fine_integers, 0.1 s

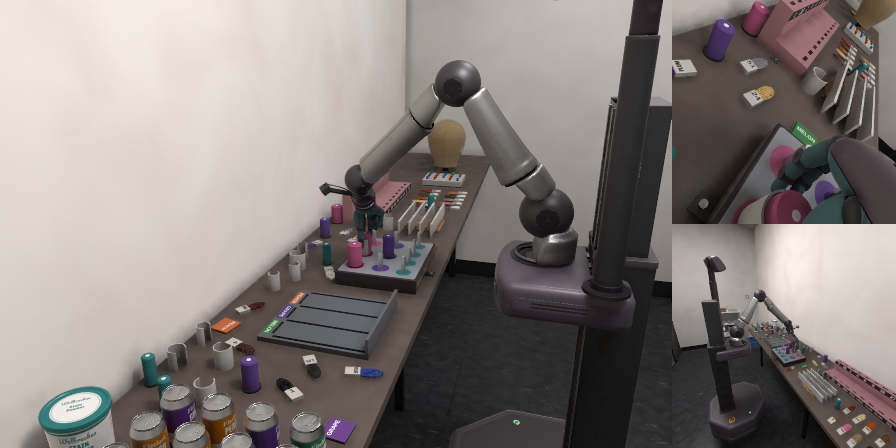R 537 -153 84, 0 1 -100, 7 -100 -1, 43, tips 14 15 124, 24 72 126, 6 73 125, -10 43 56, -22 42 51. Base. Camera 103 1250 642, 33 -89 -33, -94 -34 -3
53702,-15290,8378,-31285,-1109,-78,4290,1411,1467,12427,2413,7190,12567,582,7324,12475,-1027,4270,5554,-2206,4209,5061,0,0,0

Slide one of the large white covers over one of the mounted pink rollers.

53724,-15297,9908,-31283,-1110,-92,5326,1461,870,12425,2412,8047,12569,582,8029,12477,-1034,4233,5738,-2186,4108,5261,2,3,1
